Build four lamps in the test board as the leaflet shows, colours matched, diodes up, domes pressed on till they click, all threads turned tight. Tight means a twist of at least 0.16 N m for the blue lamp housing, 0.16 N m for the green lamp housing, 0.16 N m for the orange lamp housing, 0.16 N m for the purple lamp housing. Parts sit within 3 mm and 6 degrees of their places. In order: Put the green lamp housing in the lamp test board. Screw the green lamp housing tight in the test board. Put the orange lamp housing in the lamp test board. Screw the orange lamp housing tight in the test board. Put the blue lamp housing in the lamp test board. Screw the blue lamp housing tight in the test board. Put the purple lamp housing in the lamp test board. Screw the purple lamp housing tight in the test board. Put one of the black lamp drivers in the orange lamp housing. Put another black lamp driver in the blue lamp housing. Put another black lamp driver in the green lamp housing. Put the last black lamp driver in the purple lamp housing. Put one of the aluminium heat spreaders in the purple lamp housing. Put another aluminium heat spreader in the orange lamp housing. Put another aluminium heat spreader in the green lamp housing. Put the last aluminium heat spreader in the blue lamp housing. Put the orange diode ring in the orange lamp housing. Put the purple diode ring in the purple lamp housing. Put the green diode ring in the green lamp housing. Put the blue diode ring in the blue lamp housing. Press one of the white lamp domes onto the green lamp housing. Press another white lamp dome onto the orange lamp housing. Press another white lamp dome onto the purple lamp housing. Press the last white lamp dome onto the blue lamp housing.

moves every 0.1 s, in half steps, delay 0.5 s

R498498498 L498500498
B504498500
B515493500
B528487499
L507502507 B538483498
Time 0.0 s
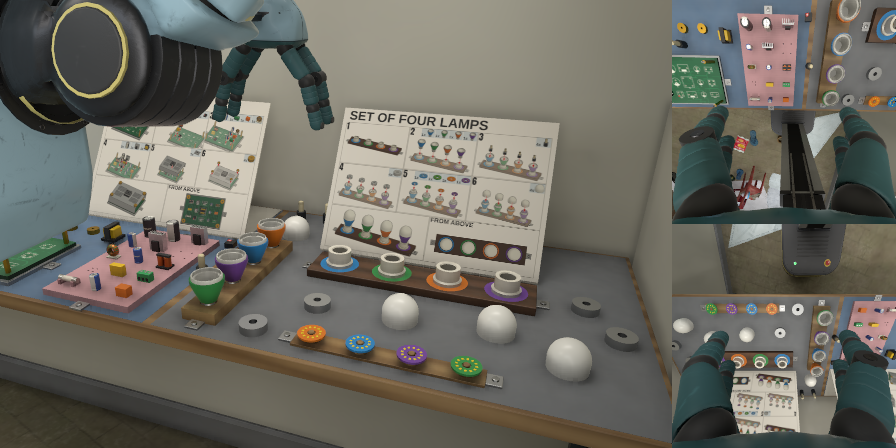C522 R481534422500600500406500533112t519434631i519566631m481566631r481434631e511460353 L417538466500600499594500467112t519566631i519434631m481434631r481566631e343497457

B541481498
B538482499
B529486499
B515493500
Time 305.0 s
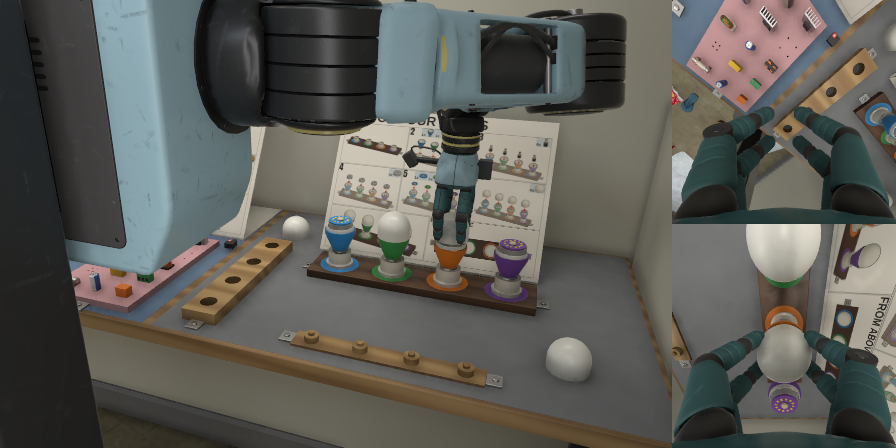C522 R551590463500600500533500594039t519473630i519528630m481528631r481472630e559516389 L436568466500600500591500542019t519518631i519482631m481482631r481518631e360512460

hold
hold
R498510498
R498502498
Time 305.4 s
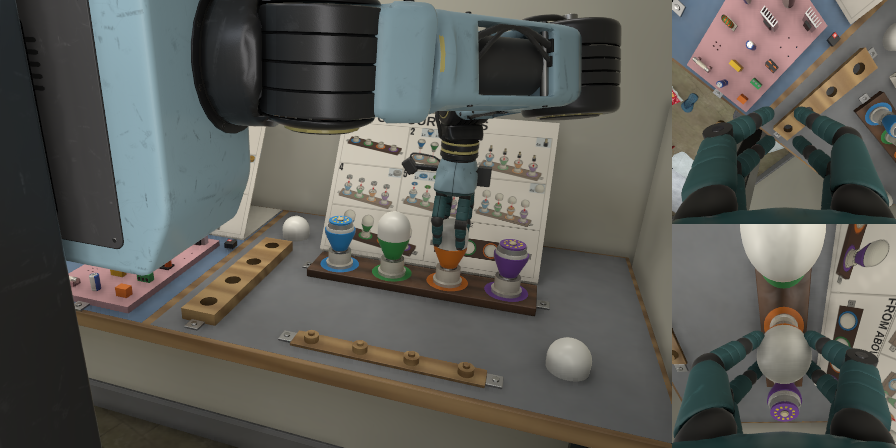C522 R551592463500600501534499594039t519473630i519528630m481528631r481472630e559517389 L436568466500600500591500542019t519518631i519482631m481482631r481518631e360512460

R498496498
R498492498
R498492498
R498492498
hold
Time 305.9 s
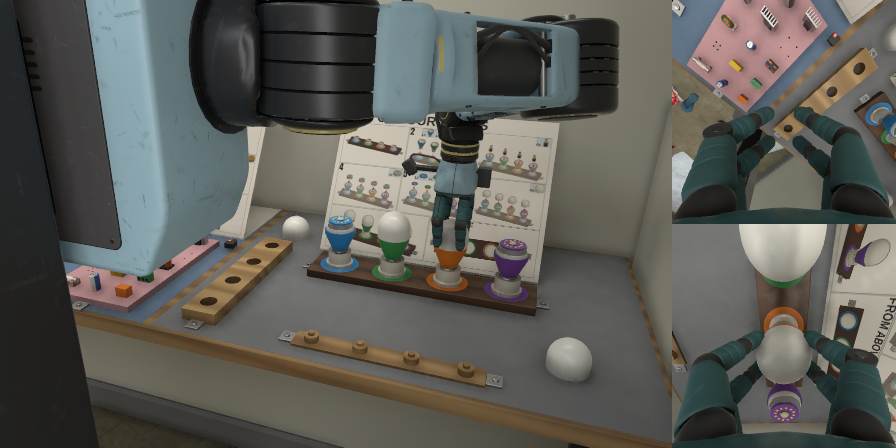C522 R551592463500600500534499594039t519473630i519528630m481528630r481472630e559517389 L436568466500600500591500542019t519518631i519482631m481482631r481518631e360512460

hold
Rt500509498i500486497m500486497r500514497
Rt500501500i500499500m500499500r500500499
Rt500498500i500502500m500502500r500498500
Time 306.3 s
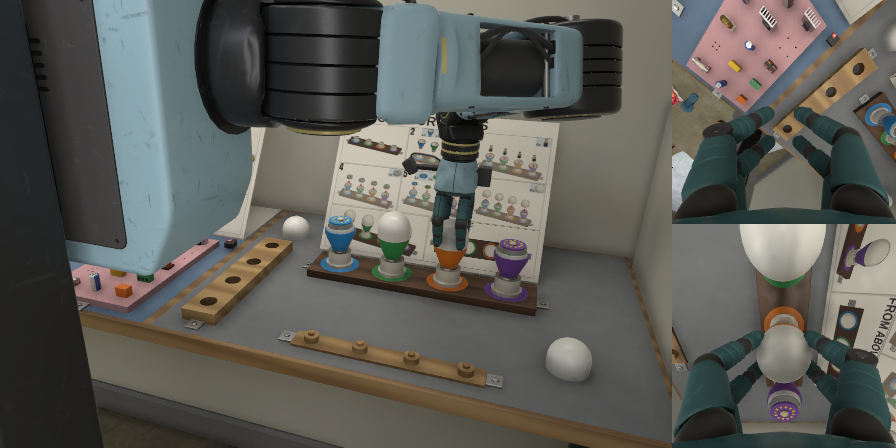C522 R551592463500600500534500594039t519472630i519528630m481528630r481472630e559517389 L436568467500600500591500542019t519518631i519482631m481482631r481518631e360512460

Rt500496500i500504500m500504500r500496500
Rt500493500i500507500m500507500r500493500
Rt499492500i500507500m500508500r500492500
Rt499495501i500505500m500506500r500495500
Rm500503500
hold
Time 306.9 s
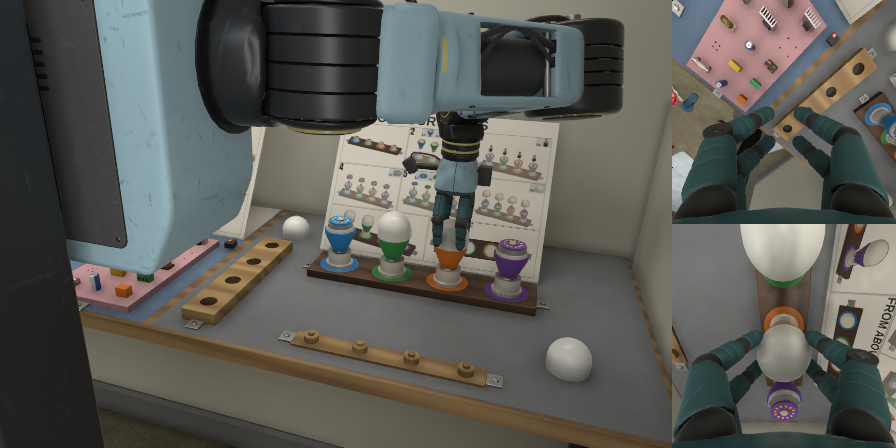C522 R551591463500600500534500594045t520470630i519531631m481531631r481469631e559516388 L436568466500600500591500542019t519518631i519482631m481482631r481518631e360512460

hold
R498474498
R500448496
R508424483500502500500
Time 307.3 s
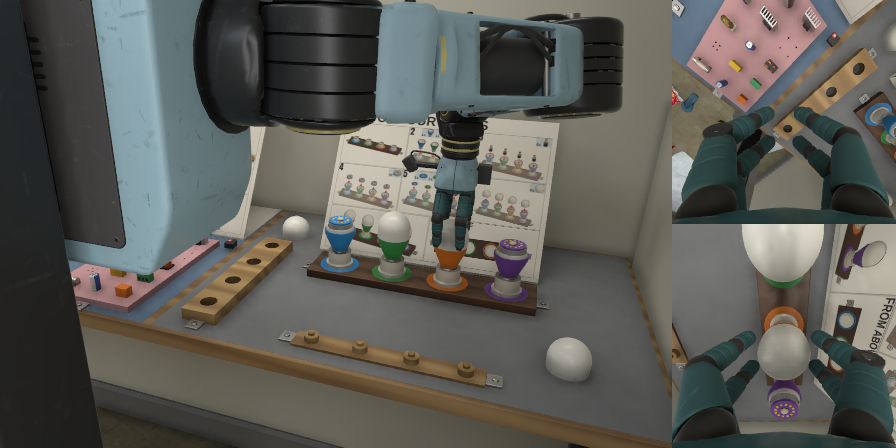C522 R551591463500600500534500594058t519463631i519537631m481537631r481463631e559516389 L436568466500600500591500542019t519518631i519482631m481482631r481518631e360512460

R516420462500504500500t500497500i500503500m500503500r500497500
R532452431500506500500
R547492407498508500500
R554524391498510500500m500501500
R557536388498510500500
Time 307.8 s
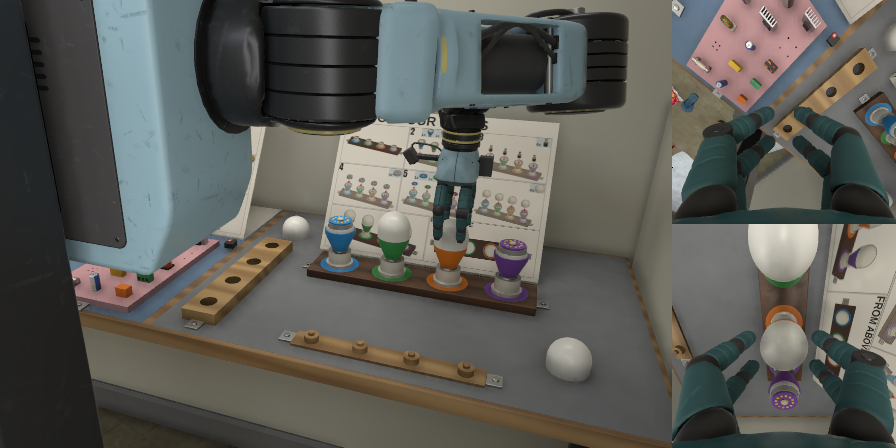C522 R551584462500600500534500594058t519463631i519537631m481537631r481463631e560514387 L436568466500600500591500542019t519518631i519482631m481482631r481518631e360512460

R557540388498510500500
R555540387498510500500
R555540385498510500500
R555540387500512500500
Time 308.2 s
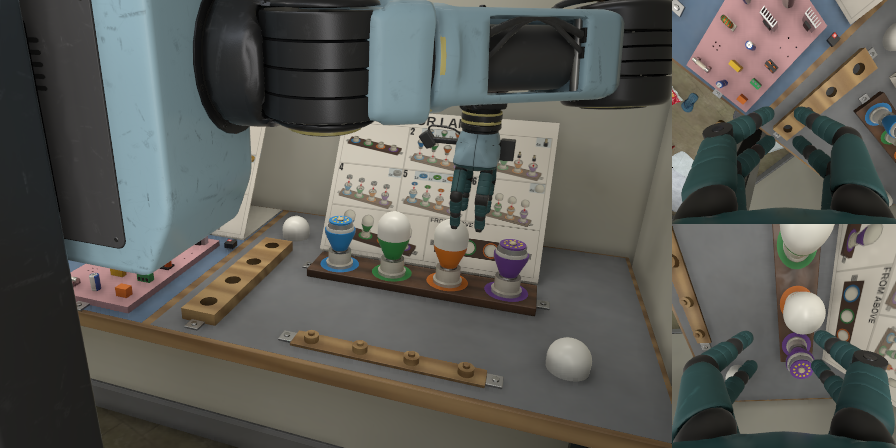C522 R558580448500600501538499593063t519460631i519539631m481540631r481461631e565512372 L436568466500600500591500542019t519518631i519482631m481482631r481518631e360512460

R555540387500510500500
R552542395498510500500
R540544416498508500500
R527542441
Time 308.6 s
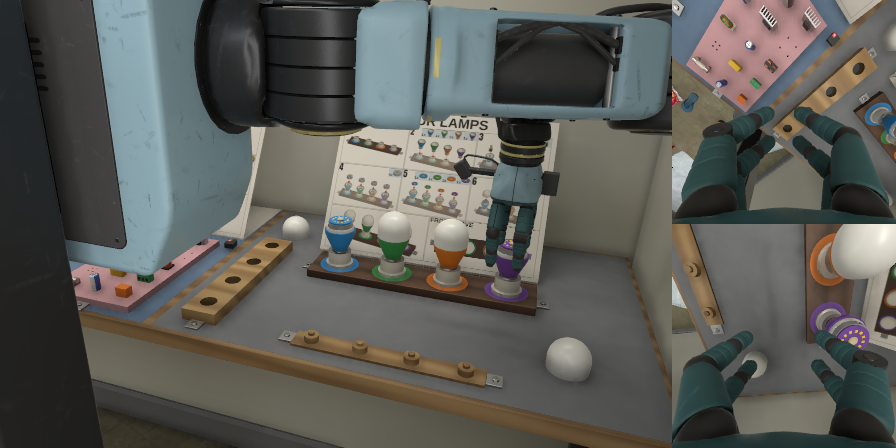C522 R570588426500600500544500590063t519460631i519539631m481540631r481460631e567514354 L436568466500600500591500542019t519518631i519482631m481482631r481518631e360512460

R514530467
hold
hold
hold
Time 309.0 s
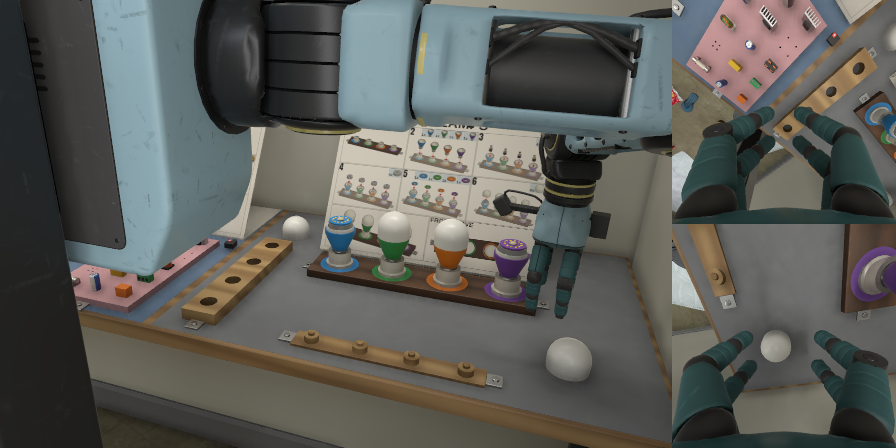C522 R578595411500600500549500587063t519460631i519539631m481540631r481460631e565514340 L436568466500600500591500542019t519518631i519482631m481482631r481518631e360512460

hold
hold
hold
R496498500
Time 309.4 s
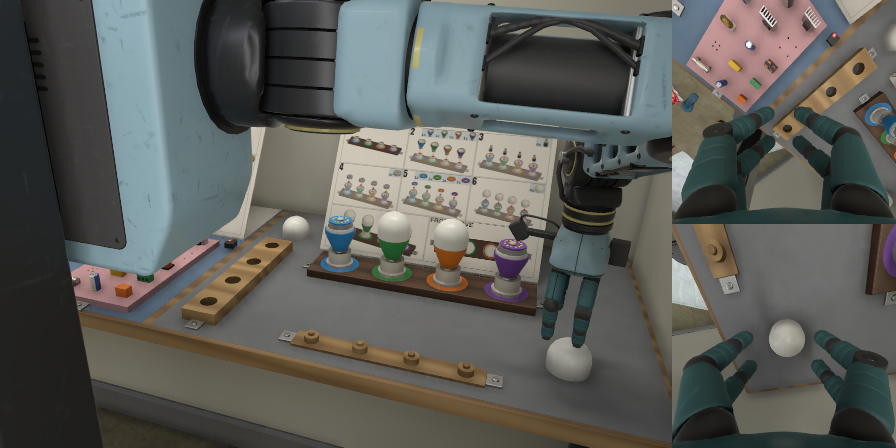C522 R580599407500600500549500587063t519460631i519539631m481540631r481460631e564514338 L436568466500600500591500542019t519518631i519482631m481482631r481518631e360512460

hold
hold
R498498500
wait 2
R510512497
R521528496
R519548496
R510560497
R502562498
R498556498
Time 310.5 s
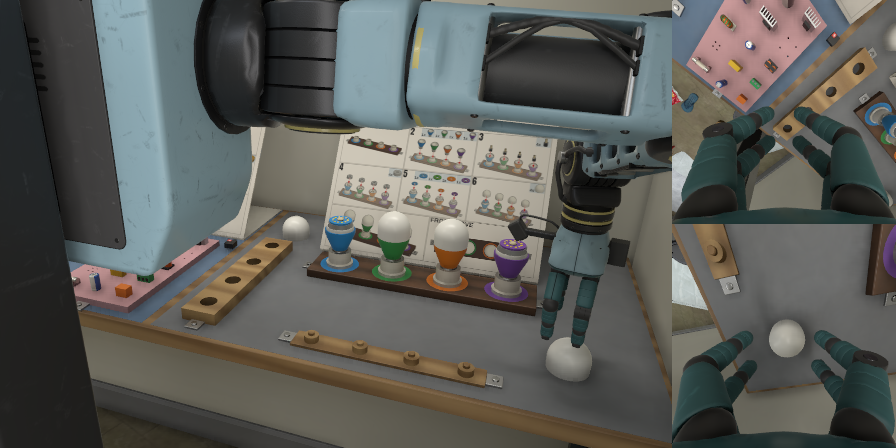C522 R580599407500600500549500587063t519460631i519539631m481540631r481460631e564514338 L436568466500600500591500542019t519518631i519482631m481482631r481518631e360512460

R498536498
R498516500
hold
Rt500506500i500494500m500494500r500506500
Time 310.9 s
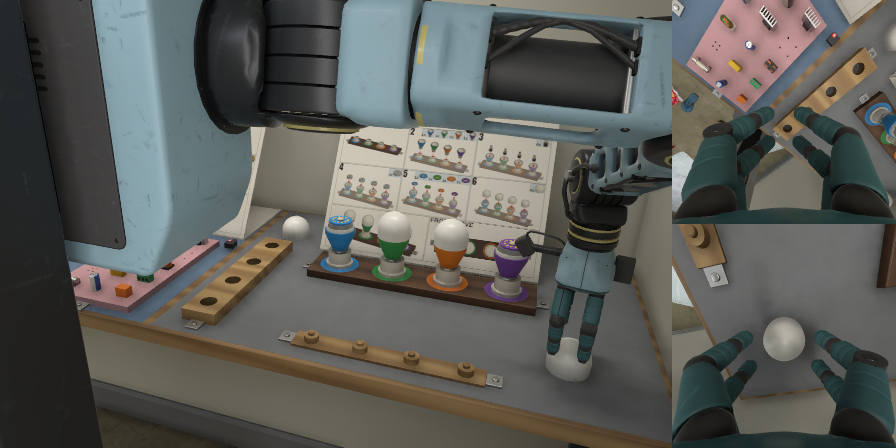C522 R583607407500600499549501587063t519460631i519539631m481540631r481460631e565516342 L436568466500600500591500542019t519518631i519482631m481482631r481518631e360512460

Rt500512500i500488500m500488500r500513500
Rt500512500i500488500m500488500
Rt500501500i500498500m500498500r500502500
Rt500505499i500491499m500491499r500509499
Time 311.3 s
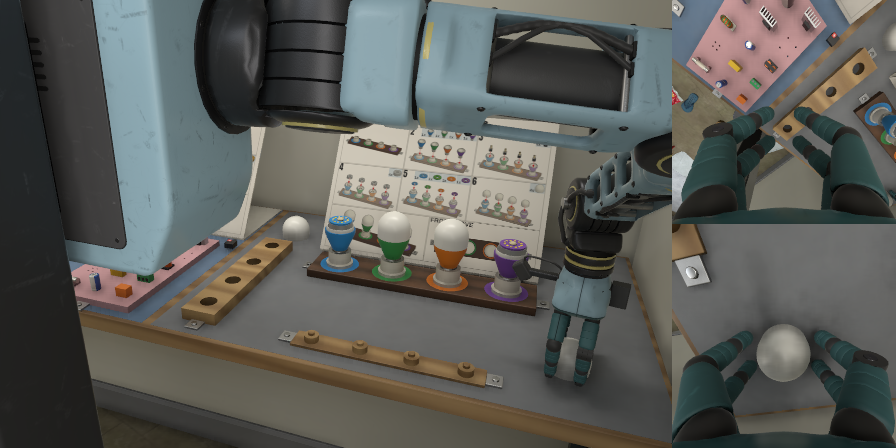C522 R583614407500600500549500587063t519460631i519539631m481540631r481460631e566517344 L436568466500600500591500542019t519518631i519482631m481482631r481518631e360512460

Rt500512497i500480495m500480495r500519495
Rt500521494i500470490m500469490r500530490
Ri500471490r500529490
Ri500473490
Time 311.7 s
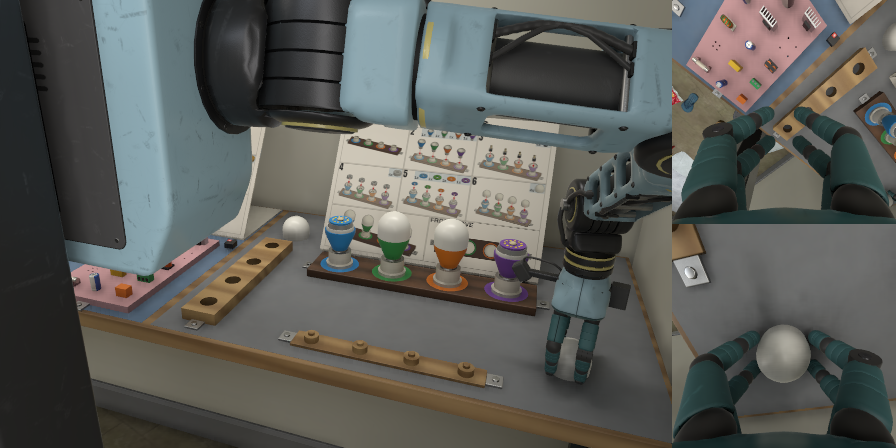C522 R583614407500600500549500587044t519470631i519531631m481531631r481470631e566517344 L436568466500600500591500542019t519518631i519482631m481482631r481518631e360512460

Rt500516495r500528490
hold
Rt499515496
hold
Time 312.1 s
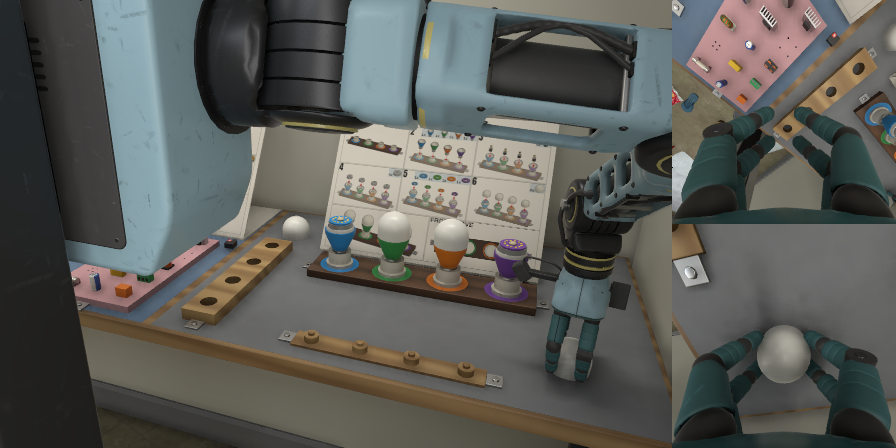C522 R583614407500600500549500587038t519473630i519527630m481528631r481472630e566517344 L436568466500600500591500542019t519518631i519482631m481482631r481518631e360512460

hold
R498474498t499511497i500477492m500478492r500524492
R498448502t500510498i500478493m500480493r500523493
R494420519t500509498i500480494m500481494r500522493
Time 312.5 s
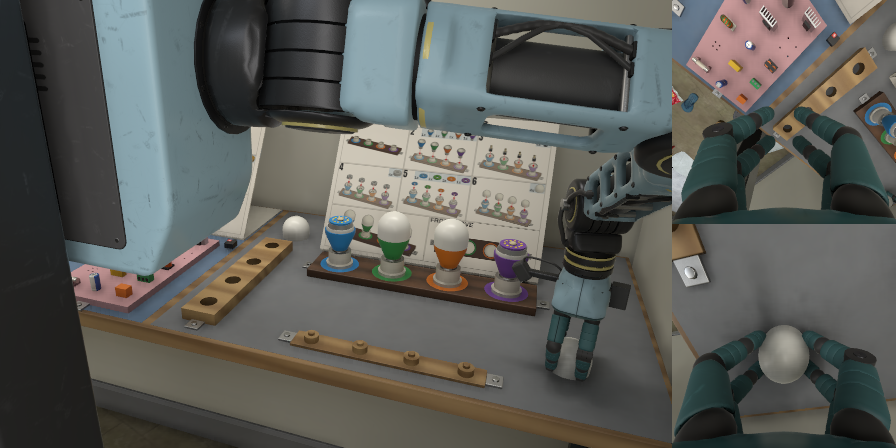C522 R583614407500600500549500587034t519476629i519526630m481525630r481473630e566517344 L436568466500600500591500542019t519518631i519482631m481482631r481518631e360512460

R489406543t500508498m500482494r500521493
R486410573t499508498i500481495m500484495r500520494e510490539
R481420597i500482495e513490568
R480432608t499507498m500485495r500519494e511488586
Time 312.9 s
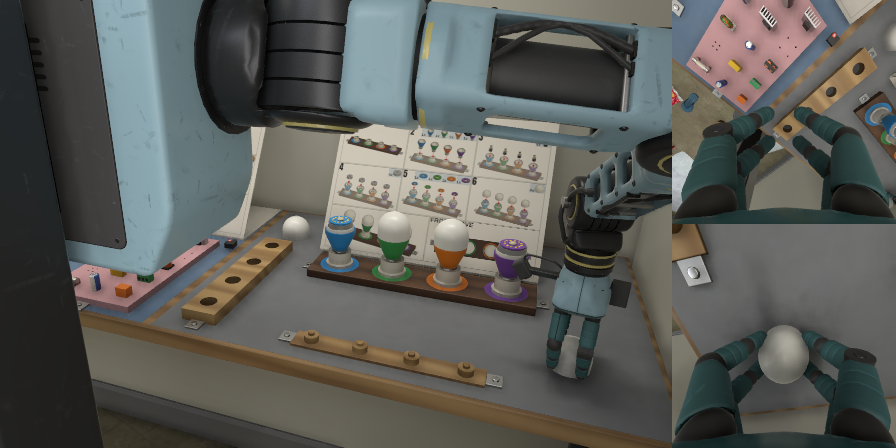C522 R583610407500600500549500587034t519476630i519526630m481525630r481473630e565516343 L436568466500600500591500542019t519518631i519482631m481482631r481518631e360512460

R479436612500502500500i500482495
R479436612
R477436612t500510497i500479493m500482494r500523492
R475444614t499513496i500476491m500479493r500526491
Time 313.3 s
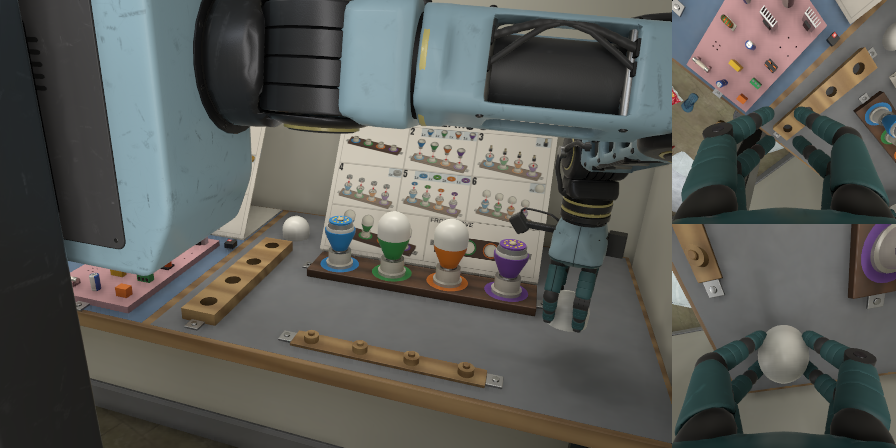C522 R581595417500600500549500587034t519476630i519526630m481525630r481473630e566514347 L436568466500600500591500542019t519518631i519482631m481482631r481518631e360512460

R478460610t499514496i500474490m500477492r500527490
R483492585t499514496i500473490
R488520553
R493526523
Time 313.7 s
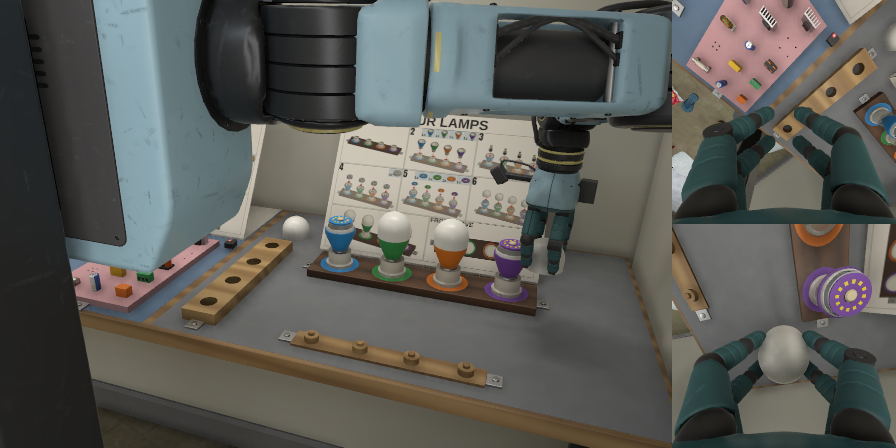C522 R578584437500600499550501586036t519474630i519527631m481525630r481473630e567513363 L436568466500600500591500542019t519518631i519482631m481482631r481518631e360512460

Ri501474490m501479492r501525491
Rt499513496i501475491
Ri501475491m501480493
R498500498
